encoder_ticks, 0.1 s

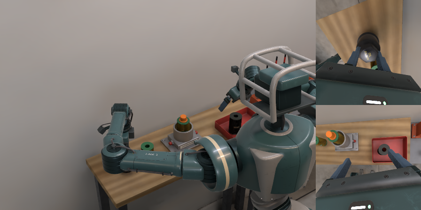R joints 71 37 -58 123 -118 101 56, 451 -107 220, 44 14 -89, 30 -95 0, 110. L joints 87 60 -94 87 -91 83 94, 498 367 98, 1 0 -100, 92 -39 1, 46. Torso joints 438. Base. Camera -859 783 1404, 73 -31 -61, -41 -91 -3
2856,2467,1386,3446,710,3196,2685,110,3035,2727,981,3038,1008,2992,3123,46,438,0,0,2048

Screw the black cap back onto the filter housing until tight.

2855,2467,1387,3447,709,3197,2685,110,3071,2732,983,3047,1023,3026,3125,36,438,0,0,2048
